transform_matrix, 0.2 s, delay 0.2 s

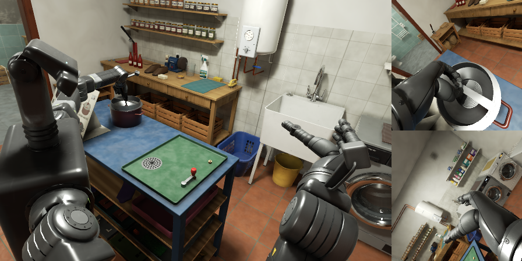R 489 -331 1399, 35 92 15, 93 -36 1, 96, tips 15 -12 123, 21 106 124, 4 106 125, -13 107 122, -28 104 102. L 372 845 1031, 17 2 -99, 2 -100 -2, 14, tips 16 -32 124, 25 -59 125, 7 -62 125, -11 -43 56, -22 -41 51. Base. Camera 79 -562 1591, 45 75 -48, 88 -47 8
right matrix: -0.061 0.933 0.355 0.489 -0.138 -0.360 0.923 -0.331 0.989 0.007 0.150 1.399; gripper: 0.096; thumb: 0.015 -0.012 0.123; index: 0.021 0.106 0.124; middle: 0.004 0.106 0.125; ring: -0.013 0.107 0.122; little: -0.028 0.104 0.102
left matrix: 0.986 0.023 0.168 0.372 0.019 -1.000 0.024 0.845 0.168 -0.020 -0.986 1.031; gripper: 0.014; thumb: 0.016 -0.032 0.124; index: 0.025 -0.059 0.125; middle: 0.007 -0.062 0.125; ring: -0.011 -0.043 0.056; little: -0.022 -0.041 0.051
base: 0.000 0.000 0.000

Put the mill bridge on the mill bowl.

left matrix: 0.985 0.023 0.173 0.371 0.019 -1.000 0.024 0.845 0.174 -0.020 -0.985 1.028; gripper: 0.002; thumb: 0.016 -0.036 0.123; index: 0.024 -0.058 0.125; middle: 0.007 -0.060 0.124; little: -0.021 -0.041 0.052
